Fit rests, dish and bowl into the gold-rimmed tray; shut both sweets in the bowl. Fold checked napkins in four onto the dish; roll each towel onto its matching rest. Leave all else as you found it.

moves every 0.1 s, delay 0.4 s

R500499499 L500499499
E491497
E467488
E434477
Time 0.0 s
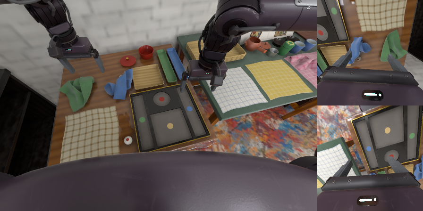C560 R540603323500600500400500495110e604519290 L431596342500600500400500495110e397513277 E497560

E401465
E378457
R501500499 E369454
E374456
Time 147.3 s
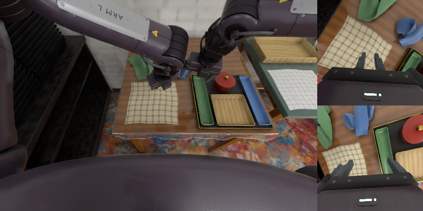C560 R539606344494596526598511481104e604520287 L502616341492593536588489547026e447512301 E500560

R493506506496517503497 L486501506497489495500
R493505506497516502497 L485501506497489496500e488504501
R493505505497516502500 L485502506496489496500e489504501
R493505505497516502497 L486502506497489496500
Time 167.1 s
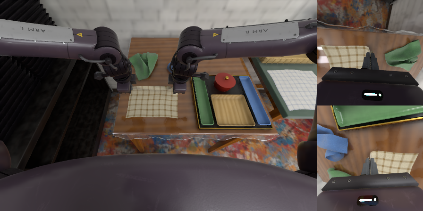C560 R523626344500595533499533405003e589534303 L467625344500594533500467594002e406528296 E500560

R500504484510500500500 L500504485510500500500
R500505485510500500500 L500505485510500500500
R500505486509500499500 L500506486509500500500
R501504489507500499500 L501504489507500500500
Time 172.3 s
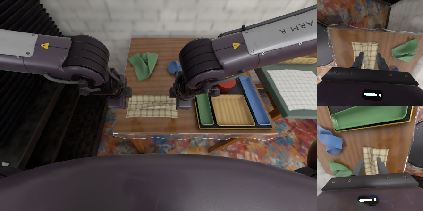C560 R522614322500594535500535406040e589519297 L467613322500594535500465594040e399523289 E500560

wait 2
L500505500498500500516
L501511501495500500500
L501517502492500500500
L501521502490500500500
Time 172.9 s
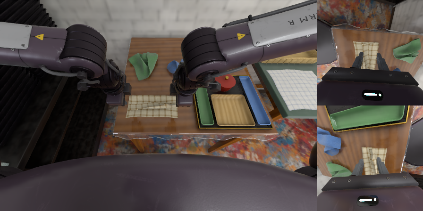C560 R523612322500595531500531405040e590517296 L467612322500595531500469595040e399522288 E500560

L501523502490500500500
L501523503490500500500
L501523502490500500500e512509512
L502522502490500500500
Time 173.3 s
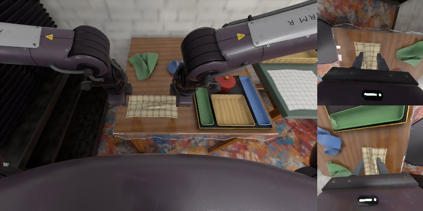C560 R523612322500595532500532405040e590517296 L467616323500597524500476597040e400525291 E500560

L501522501493500500500
L501522500496500500500
L500517500
L500511500
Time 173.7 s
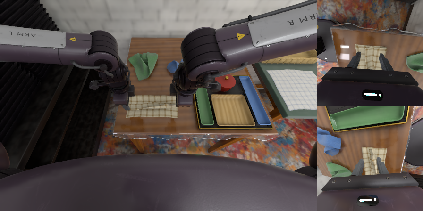C560 R523612322500595532500532405040e590517296 L467627324500600508500492600056e404530295 E500560

L500505499
L500501499
hold
hold
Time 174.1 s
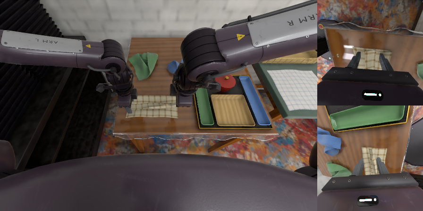C560 R523612322500595531500531405040e590517296 L468637325500600500500500600056e407535299 E500560

L501499498
L501499497500501500500
L500499496
L500499496
L500500496
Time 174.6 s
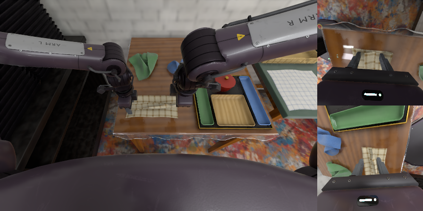C560 R523612322500595532500532405040e590517296 L468638325500600500500500600056e407536299 E500560

L500500495
L500499495
L500499495
L500499496
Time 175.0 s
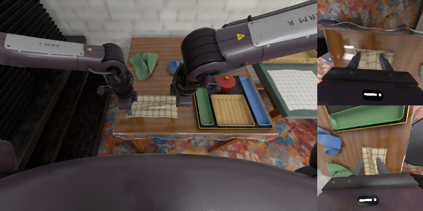C560 R523612322500595532500532405040e590517296 L468638324500600500501500600056e407536299 E500560

L500499497
hold
hold
L500499499
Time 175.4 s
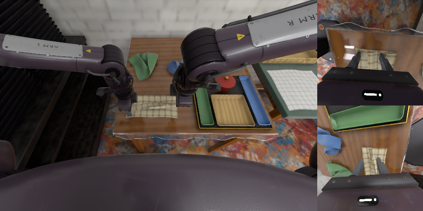C560 R523612322500595532500532405040e590517296 L468638322500600500501500600056e406536299 E500560

L500498499
L500497498
L501496498
L501496497
L500496497
L499496497
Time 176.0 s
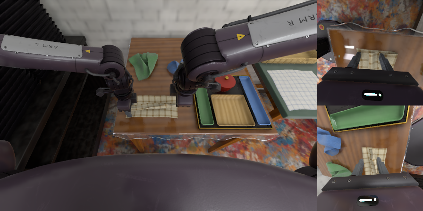C560 R523612322500595532500532405040e590517296 L468638321500600500501500600056e406536298 E500560

L500496497
L500497497
L500497497
L500497498
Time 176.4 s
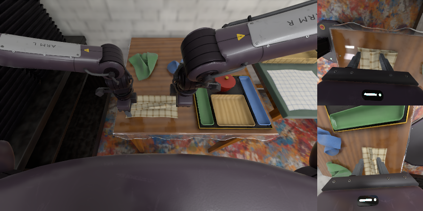C560 R523612322500595532500532405040e589517296 L468636321500600500501500600056e406535298 E500560

L501497498
hold
hold
L500500499
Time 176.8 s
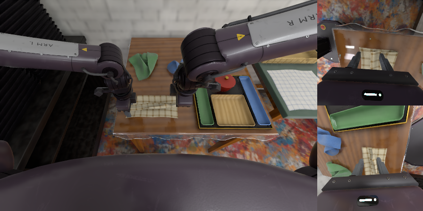C560 R523612322500595532500532405040e590517296 L468635320500600500501500600056e405534297 E500560

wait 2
L500500501
L500501503
L500502504
L500503505
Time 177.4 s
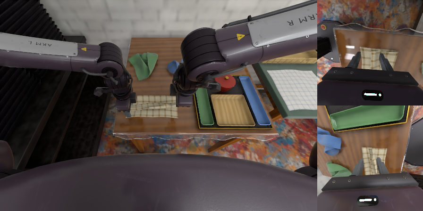C560 R523612322500595532500532405040e590517296 L468635319500600500501500600056e405534297 E500560

L500504505
L500505503
L500505501
L500503500
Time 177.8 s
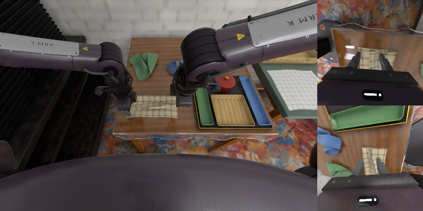C560 R523612322500595532500532405040e590517296 L468635321500600500501500600056e405535298 E500560

hold
L500500499
hold
hold
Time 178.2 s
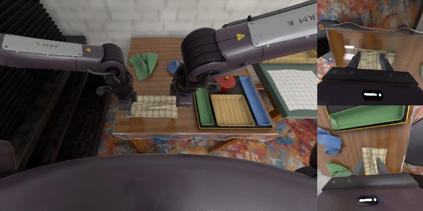C560 R523612322500595532500532405040e590517296 L468638323500600500501500600056e406536299 E500560

L501499498
L501499496
L500500495e501497500
L500500494
L500499494
L500499493
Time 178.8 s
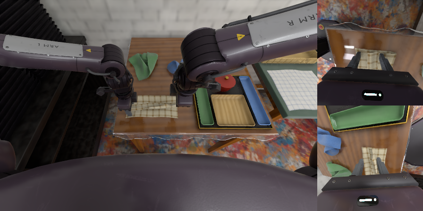C560 R523612322500595532500532405040e590517296 L468638322500600500501500600056e406536299 E500560

L500499493
L500499493
L500499493
L500499493
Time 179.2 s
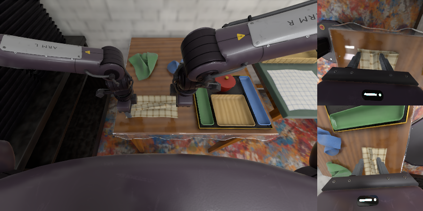C560 R523612322500595532500532405040e590517296 L468638320500600500501500600056e406535298 E500560

L501499494
L501500494
L500500494
L500499496
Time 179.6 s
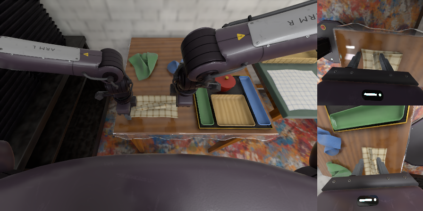C560 R523612322500595532500532405040e590517296 L468638317500600500501500600056e405535298 E500560

L500499498
hold
hold
L500500498
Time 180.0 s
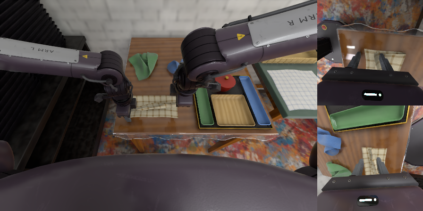C560 R523612322500595532500532405040e590517296 L468638315500600500501500600056e405536297 E500560

L500499496
L500499495
L500499494
L500500493
L500500494
L500499494
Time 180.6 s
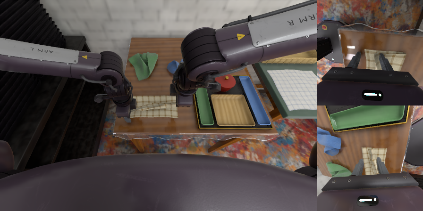C560 R523612322500595532500532405040e590517296 L468638314500600500501500600056e404536297 E500560

L500499494
L500499495
L500500496
hold
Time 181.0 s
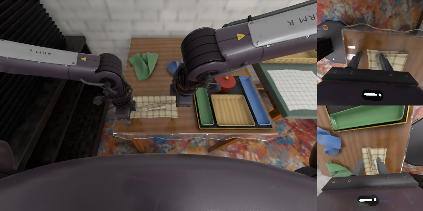C560 R523612322500595532500532405040e590517296 L468638312500600500501500600056e404536297 E500560

hold
hold
R500505502497500500503
R499510505494500501500
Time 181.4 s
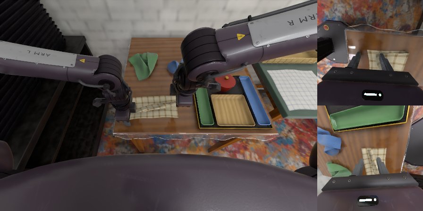C560 R523612322500595532500532405040e590517296 L468638310500600500501500600056e403536297 E500560

R498516508491501501500
R498519509489501500500
R498521510489500500500
R498521509490500500500
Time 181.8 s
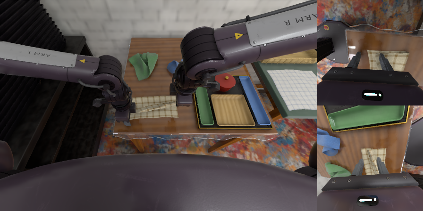C560 R523614323500596528500528404040e590518297 L468638310500600500501500600056e403536297 E500560

R498522508491500500500
R498523506493500500500
R499524504494500500500e490513508
R499522503496500501500e491510506
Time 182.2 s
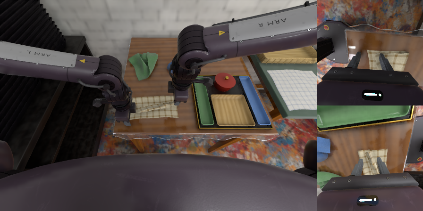C560 R522623327500599513499513401043e588524300 L468638310500600500501500600056e403536297 E500560

R499518501498500501500e493510505
R499512500499500500500e496508504 L501499499
R500505500
R500501500
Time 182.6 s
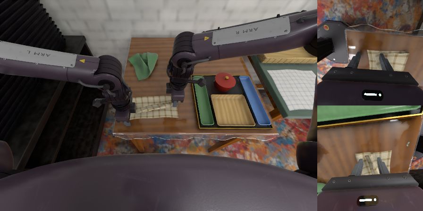C560 R521633330500600501499501400043e583530304 L468638310500600500501500600056e403536297 E500560

hold
R500499499500500500497
L500499500499500500471
L500499503495499499500
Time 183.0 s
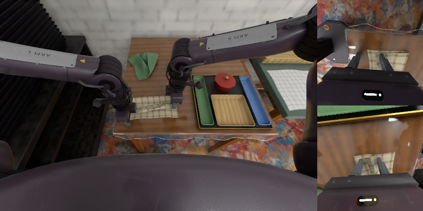C560 R520638330500600500499500400043e581533306 L468638310500600500501500600056e404536297 E500560

L500498507491499499500
L500498508489500500500
L501498508489500500500
L501499504493500500500
R500500499500500500503
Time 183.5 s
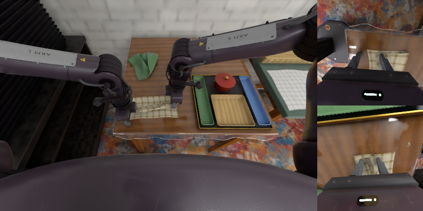C560 R520638330500600500499500400040e581533306 L468638310500600497500503600056e404536297 E500560

hold
hold
R501499499
hold
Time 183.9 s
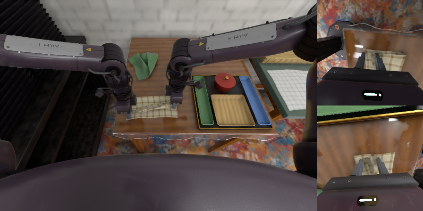C560 R520638330500600500499500400040e581533306 L468637314501599483500517599027e406537299 E500560

hold
hold
R500499499500500500495 L500500500500500500495
L500500500501500500500
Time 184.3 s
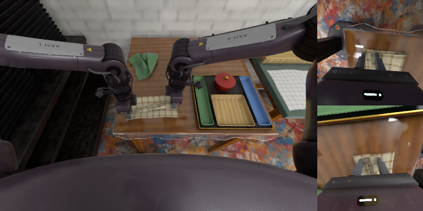C560 R520638330500600500499500400043e581533306 L468637314501599483500517599027e407537299 E500560

L500500500502500500500
L500500500503500500500
L500500500503500500495
R500500499500500500495 L500500500503500500500
L501500500503500500495
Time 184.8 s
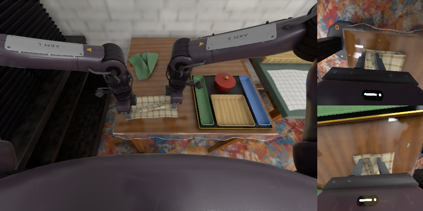C560 R520638330500600499499499400043e581533306 L468637314501599484500516599027e406537299 E500560

R500499499500500500495
L500499499501500500497
R501499500500500500495
L500500499500500500497
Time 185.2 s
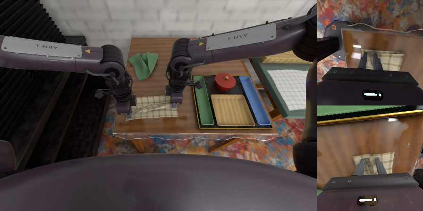C560 R520638330500600499499499400033e581533306 L468638314501599488500512599012e406537298 E500560

R500500499501500500495 Le505496502
R500500499 L500501499500500501497
R500500499500500500495
hold
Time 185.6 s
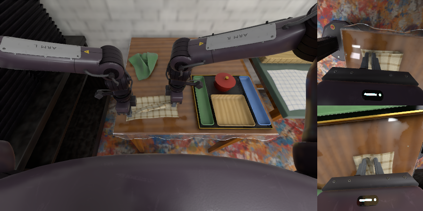C560 R520638330500600499499499400023e581533306 L468637315501599490500510599004e405536298 E500560

R500499499500500501497
hold
R500499499500500500497 L500501498500500500505
hold
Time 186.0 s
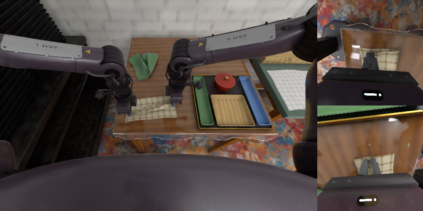C560 R520638330500600500499500400013e581533306 L468638315500599490500510599002e406535298 E500560

R500499500500500500497
hold
L500500499
R500496500500500500505 L499495501501500500500
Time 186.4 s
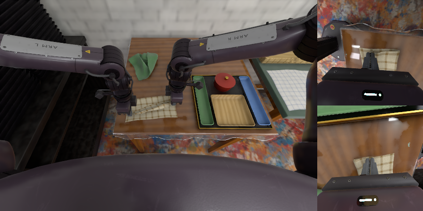C560 R520638330500600500499500400002e581533306 L468638315500599490500510599002e406535298 E500560

R500492500 L499488504502500500500
R500487501 L500481506503500500500
R501484502 L500476508504500500500
R501484501 L500474508504500500500
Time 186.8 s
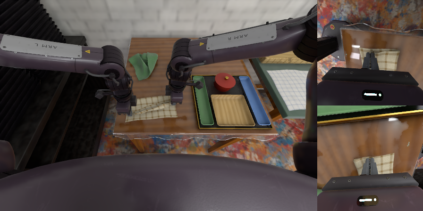C560 R520638330500600499499499400002e581533306 L468637315500599490500510599002e406535298 E500560

R500484500 L500474507504500501500
R500484498500500499500 L499473504503500501500
R500484497 L500473502502500500500e500481492
R500483494 L500475500502500500500e502477491
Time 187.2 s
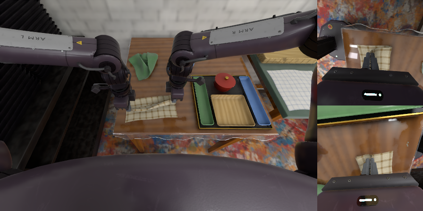C560 R520632331500600500499500400002e582531305 L468629318501600495500505600002e404532296 E500560

R501481491 L500477499e502482492
R501479488 L500480498e501486493
R501478486 L500483498e502488494
R500476486e505486492 L500481496e502485492
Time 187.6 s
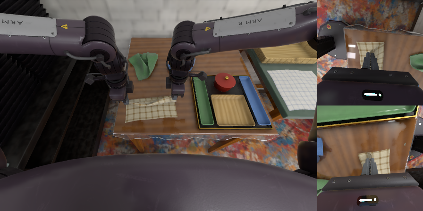C560 R520624330500600500499500400002e583526303 L467616320500600500500500600002e404522292 E500560

R500476486e503481490 L500477494e501484490
R500477484e501479489 L500475492e501483488
R500479482500500500500e503482489 L500476490e501482486
R500479482e503482488 L500477487e499485487
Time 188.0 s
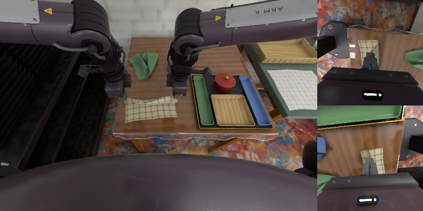C560 R520616326500600500499500400002e585523301 L467608319500600500500500600002e404517289 E500560

R500480481e502481487 L501477485e497489488
R500481480e503485488 L500479483e498488486
R500481479e505490490 L500481482e499486483
R501481479 L500482482e498489484
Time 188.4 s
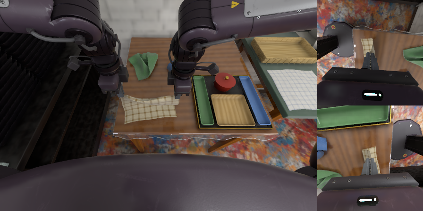C560 R520606319500600500499500400002e587514296 L467598316500600500500500600002e403510283 E500560

R500482479 L500482482e496493487
R500482479e503487487 L500482482e495495489
R500483480e502484483 L500483483e496496490
R500486484e502489487 L500487486e497497492
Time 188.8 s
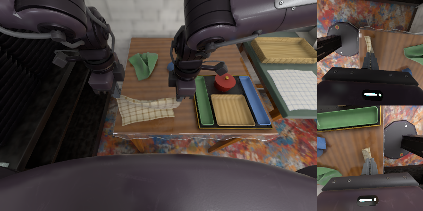C560 R520597310500600500499500400002e589507290 L467589309500600500500500600002e402504276 E500560

R500490489 L501491490
R500495495 L501495495
R501499498
hold
